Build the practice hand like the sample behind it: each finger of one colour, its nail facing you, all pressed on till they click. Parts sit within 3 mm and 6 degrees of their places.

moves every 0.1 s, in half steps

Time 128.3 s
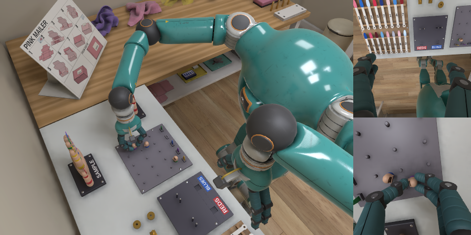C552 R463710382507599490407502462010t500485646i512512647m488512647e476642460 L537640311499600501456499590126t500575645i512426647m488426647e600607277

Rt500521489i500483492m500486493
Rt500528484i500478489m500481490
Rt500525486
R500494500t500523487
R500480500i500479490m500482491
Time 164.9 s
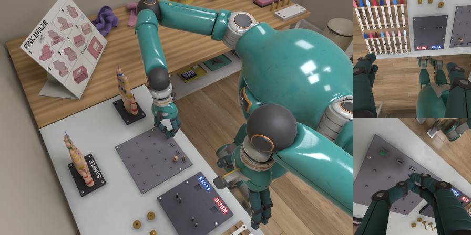C552 R496698388512598483594483470000t500496644i512505646m488503645e478627470 L537640310499600501456499590126t500575645i512426647m488426647e600607277

R456428543503502495500
R451424547503502495500
R450426551503500495500
R450428551503500495500
R448428551503500495500
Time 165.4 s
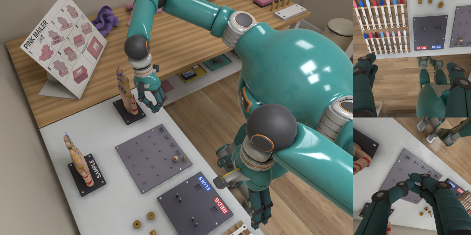C552 R481676402517598485593479469000t500496644i512505646m488503645e483619484 L537640311499600501456499590126t500575645i512426647m488426647e600607277

R446428552503502495500
R445432554503502495500e517474523
R445434556505500495500
R443436556505500495500t500509496
R440438557503502495500
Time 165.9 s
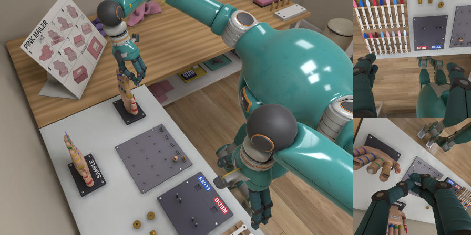C552 R466657418522597488591476467000t500496644i512505646m488503645e487614490 L537640310499600501456499590126t500575645i512426647m488426647e600607277

R442444558503502497500
R442452560505500497500
R445470556
R454498544502500499500
R470518528i500490495
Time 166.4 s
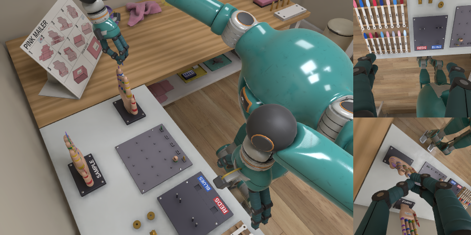C552 R453649431524597490590474466000t500496644i512505646m488503645e488612490 L537640311499600501456499590126t500575645i512426647m488426647e600607277

R488526514
R497520503
hold
hold
R500502500
R500502500498500500500
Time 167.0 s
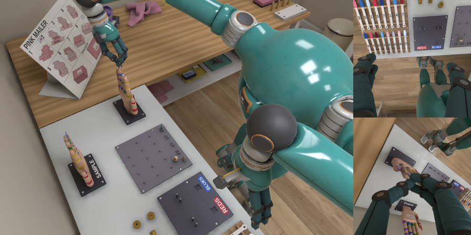C552 R451653433524597490591474466000t500496644i512504646m488503645e487614491 L537640310499600501456499590126t500575645i512426647m488426647e600607277

R500502500496500501500
R499504498493500502500
R499504498493498504500
R500506500
R500508500498500501500
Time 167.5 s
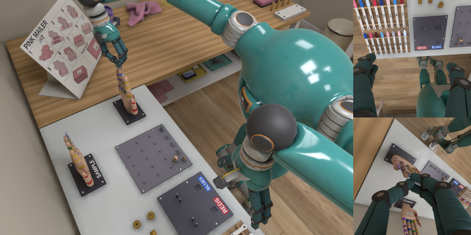C552 R451654433522597486591475468000t500496644i512504646m488503645e488614493 L537640311499600501456499590126t500575645i512426647m488426647e600607277

R499510498
R499510498
R498510500
R498510500
R500510500
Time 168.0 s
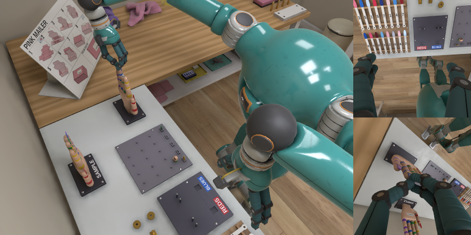C552 R451657432522597485591475468000t500496644i512504646m488503645e488615493 L537640311499600501456499590126t500575645i512426647m488426647e600607277

R502510500
hold
R500504500
hold
hold
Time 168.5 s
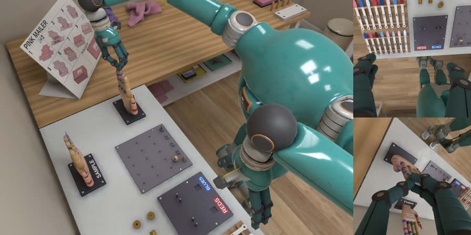C552 R451657432521597485591475468000t500496644i512504646m488503645e488616494 L537640311499600501456499590126t500575645i512426647m488426647e600607277

R498502501501512496500t500518490i500484492m500486493
R496502501503522495500t500529479i500475485m500478486
R494502500503526495500t500531476i500472483m500475484
R494502500500528498500t500530476i500473483
R494502500500528500500
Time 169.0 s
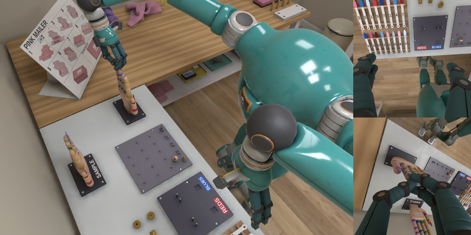C552 R450658433522596483583472451000t500500642i512504645m488497642e489616494 L537640311499600501456499590126t500575645i512426647m488426647e600607277

R494502499500524502500t500528478m500482488
R494508499500516502500
R494514499m500482488
R494520499
R494522499
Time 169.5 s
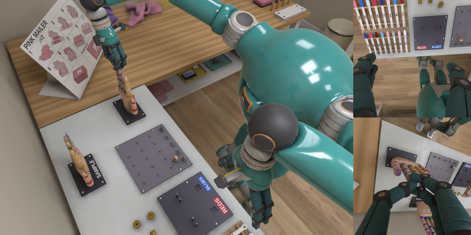C552 R450659433520596480576472442000t500501641i512504645m488496642e490616496 L537640311499600501456499590126t500575645i512426647m488426647e600607277

R495522497
hold
hold
R495512497
R497504497e504492501
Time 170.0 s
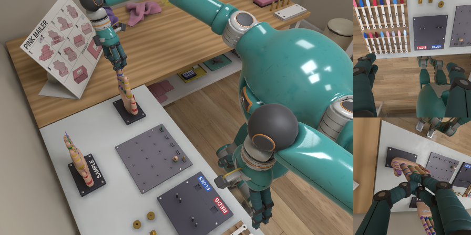C552 R450659433520596480576472442000t500502641i512505645m488495641e490616496 L537640311499600501456499590126t500575645i512426647m488426647e600607277

R499500498
R499496498
hold
hold
Rt500525481i500473484
R499500496t500516488i500481489m500492494
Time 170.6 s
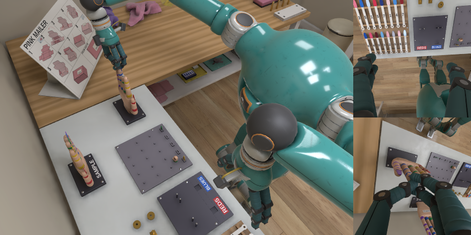C552 R450659433520596481576473442000t500502641i512504645m488495641e490615496 L537640311499600501456499590126t500575645i512426647m488426647e600607277

Rt500498500i500497498m500508502
Rt500484504i500509501m500519505
Rt500482505i500511502m500518505
R499500498t500482505i500512502
R499492498t500486505i500512502
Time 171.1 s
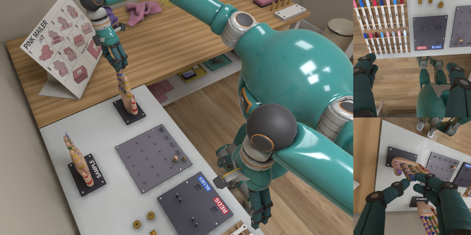C552 R449658433519596480576473442011t500485645i512514647m488511646e490615496 L537640311499600501456499590126t500575645i512426647m488426647e600607277

R500484498t500496501i500508501
R500478500i500501500
R500474500i500497499
R500474500m500501500
R500478500i500497500
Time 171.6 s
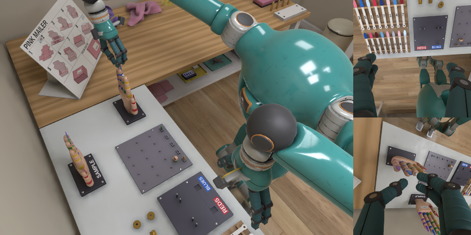C552 R450652433519596480577473442015t500483646i512516646m488515647e490613495 L537640311499600501456499590126t500575645i512426647m488426647e600607277

hold
R500498500
hold
hold
R508496492t500502500i500499500m500499500
R519492480500498500500t500511496i500492497m500492497
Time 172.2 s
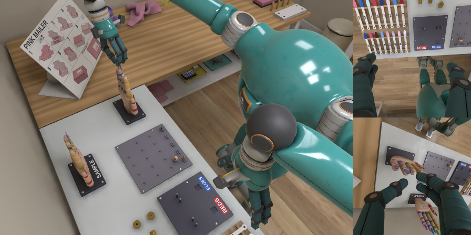C552 R450651432519596480577473442014t500484646i512515647m488515647e490613495 L537640311499600501456499590126t500575645i512426647m488426647e600607277

R534498463501496502500t500504500i500496500m500497500
R546510450501496502500t500509496i500492497m500493497
R557522436500494502500t500519490i500484493m500485494
R566528428499492504500t500502499i500498499m500499500
R568534424499492504500t500508497i500494498m500494498
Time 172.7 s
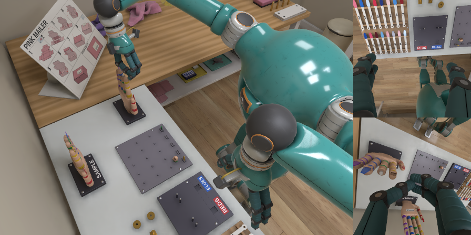C552 R464654417518597482580475446000t500497641i512504643m488505643e488613492 L537640311499600501456499590126t500575645i512426647m488426647e600607277

R570538425499492504500t500491504i500506503m500506503e485500469
R568540426499490506500t500492504e485496463
R568542426499488506500
R568546426500490506500
R566548428500490506500
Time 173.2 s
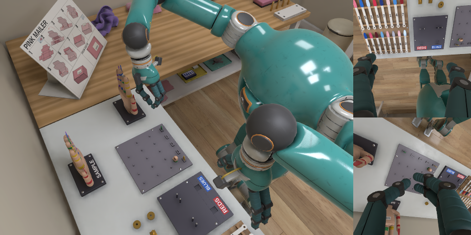C552 R484667395514598484587480454004t500489645i512510646m488510646e483613480 L537640311499600501456499590126t500575645i512426647m488426647e600607277

R565550430499488504500
R565554432499488504500
R563560431499490506500
R560562435499492506500
R556570440501492504500e492522418
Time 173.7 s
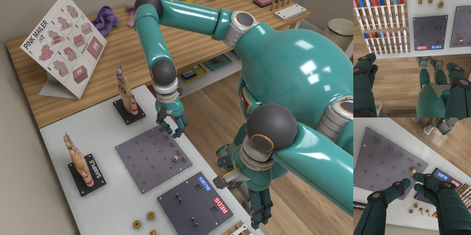C552 R502683376511598485591484463005t500489645i512510646m488511646e478619460 L537640311499600501456499590126t500575645i512426647m488426647e600607277

R549572446501492504500e497524421
R537570460499494504500
R525562475498496501500
R511550488500496500500
R503532495
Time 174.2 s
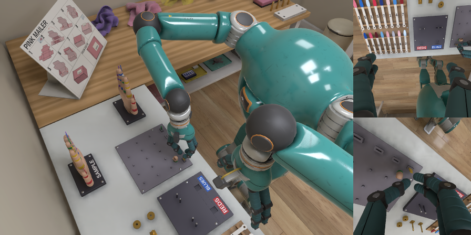C552 R509699368510599486593486467005t500488645i512510646m488511646e478626445 L537640311499600501456499590126t500575645i512426647m488426647e600606277

R500518498
hold
hold
hold
R501510502498498501500
R504522501498496501500
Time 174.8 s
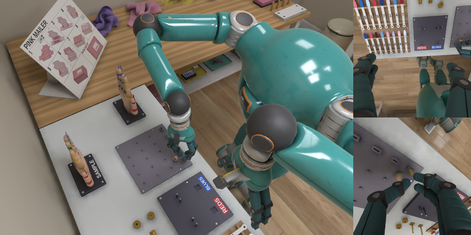C552 R509701368510598485594486468005t500488645i512510646m488511646e478628445 L537640311499600501456499590126t500575645i512426647m488426647e600606277

R504526501
R502524500500498500500
R500514500
hold
hold
Rt500504500i500497500m500497500
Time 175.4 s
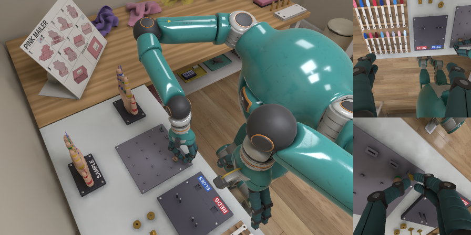C552 R510707368509598485594486470005t500489645i512510646m488511646e477631444 L537640311499600501456499590126t500575645i512426647m488426647e600606277

Rt500505500i500496500m500496500
Rt500505500m500496500
Rt500504500i500496500m500496500
Rt500503499i500498500m500498500
R500492500t500507497i500495498m500495498
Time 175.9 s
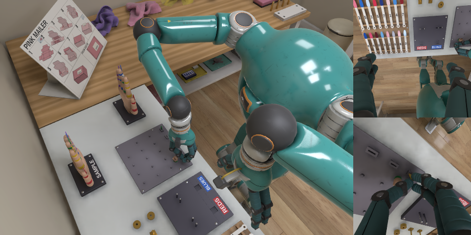C552 R510706368509598485594486470000t500494645i512506647m488506646e477631444 L537640311499600501456499590126t500575645i512426647m488426647e600606277

R498480501t500511494i500491496m500493496
R492468508t500511494i500491495m500492496
R483456518500500498500i500490496
R469446533m500493497
R455440547503502497500
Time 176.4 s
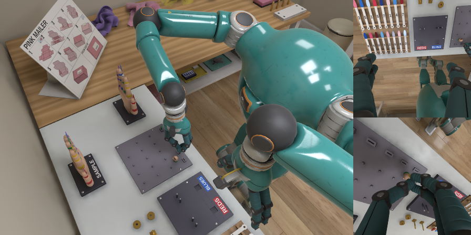C552 R506697372510598485594486470000t500496644i512505646m488503645e477626451 L537640310499600501456499590126t500575645i512426647m488426647e600606277

R449436555503502495500e505460569
R444436558503500495500
R444438560503500495500
R442438560503500495500
R442440560505502495500
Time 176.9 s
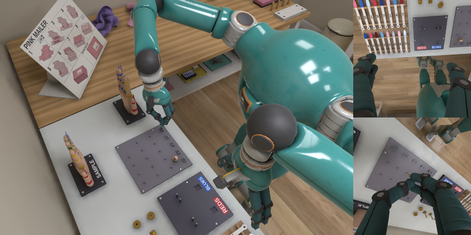C552 R489678390515598488593482468000t500496644i512505646m488503645e480618470 L537640311499600501456499590126t500575645i512426647m488426647e600607277

R441440562505502495500t500509496
R444442560503500495500
R441444562503500495500i500490495
R439446563503502495500
R439446563505502495500
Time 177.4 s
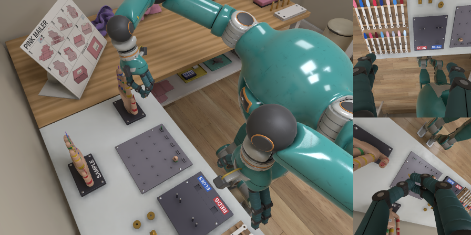C552 R473662408519598491592479466000t500496644i512505646m488503645e484614483 L537640311499600501456499590126t500575645i512426647m488426647e600607277

R441448562505500495500
R444452560503500497500
R450464553
R458476543502500499500
R472494528
